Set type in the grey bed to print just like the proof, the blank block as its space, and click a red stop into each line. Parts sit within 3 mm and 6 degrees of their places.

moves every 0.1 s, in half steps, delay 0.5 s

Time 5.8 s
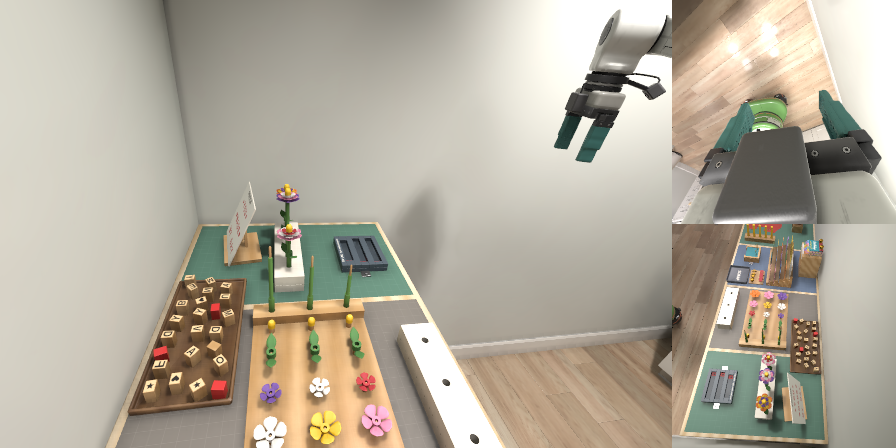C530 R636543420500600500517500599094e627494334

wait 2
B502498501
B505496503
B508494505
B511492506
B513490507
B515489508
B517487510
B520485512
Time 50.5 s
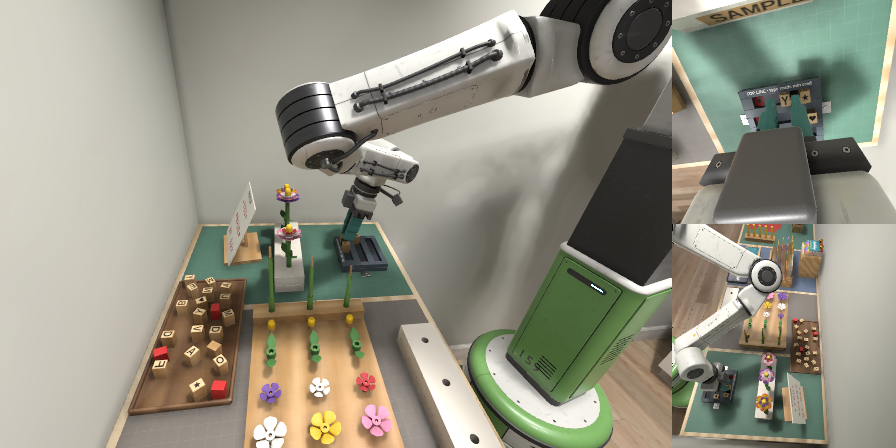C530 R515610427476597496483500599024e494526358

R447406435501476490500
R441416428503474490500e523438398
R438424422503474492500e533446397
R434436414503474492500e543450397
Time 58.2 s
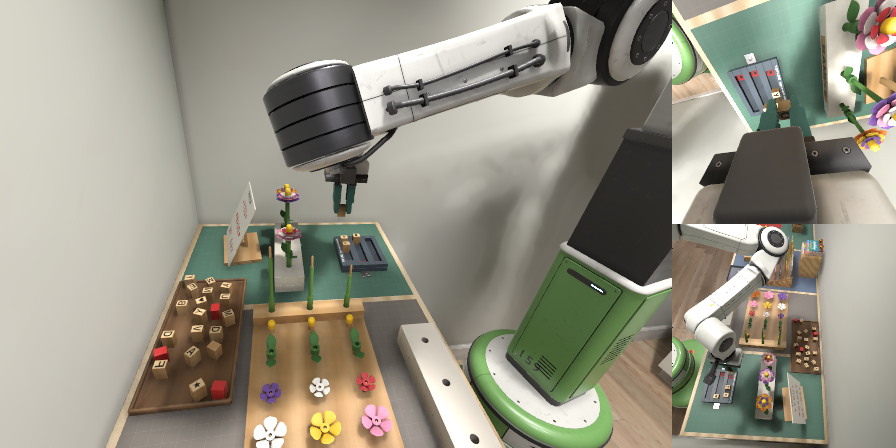C530 R509587416500600500400500491019e496518332

R502534500502498500500
R500528500
R500526498
R500516500
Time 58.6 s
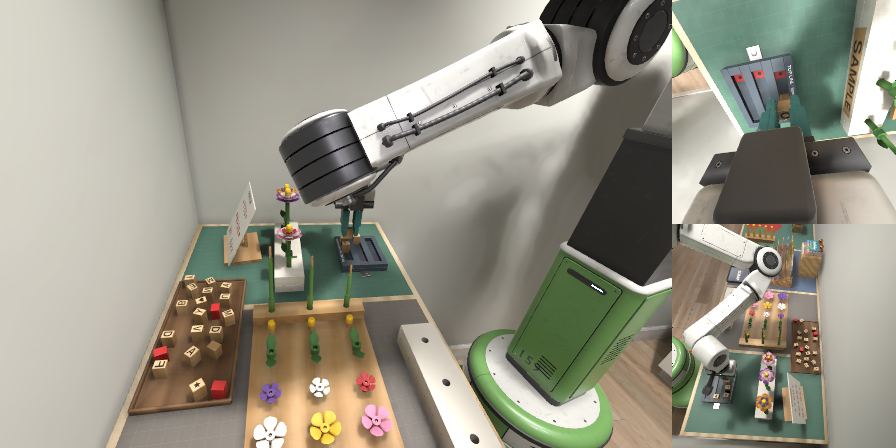C530 R516607421500600500401500484019e499530338

R500508500
R500504500
hold
hold
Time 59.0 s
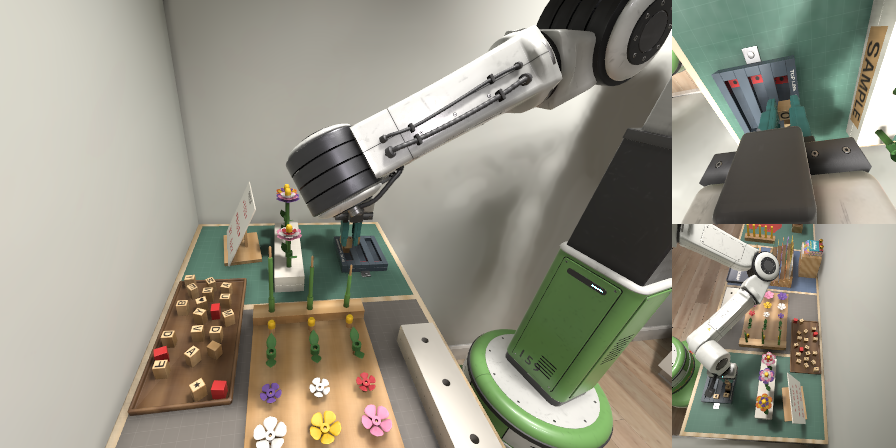C530 R516614421500600500401500483019e501534339

hold
hold
R500500500
R500504500
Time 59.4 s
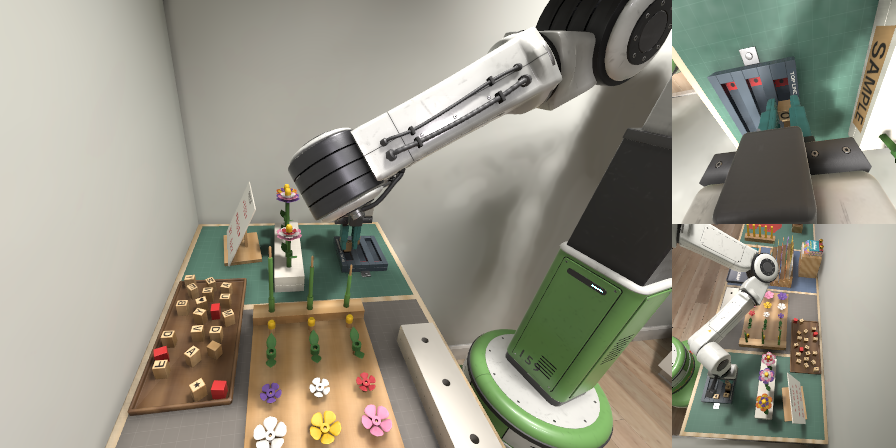C530 R516616421500600500401500483019e501536339

R500506500498500502500
R502508500
R502510500
R500512500
R498512502
R498508504
R501506508
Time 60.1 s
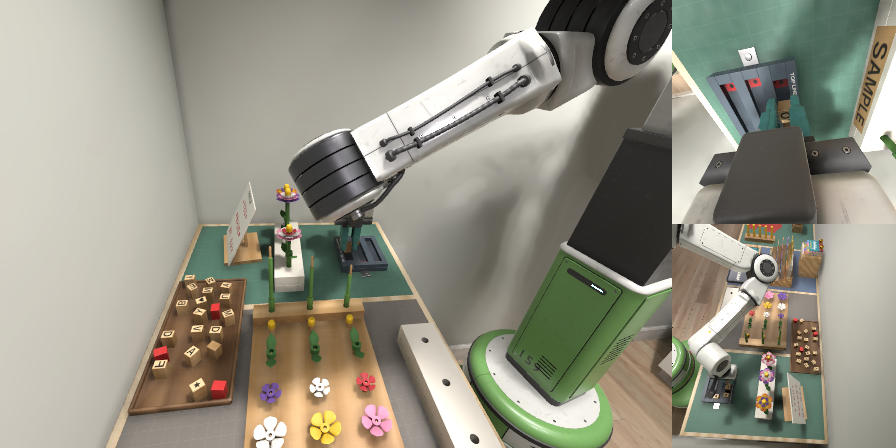C530 R516617421500600500401500483019e502536340

R499502510
R499500512
R499500512
R499500512
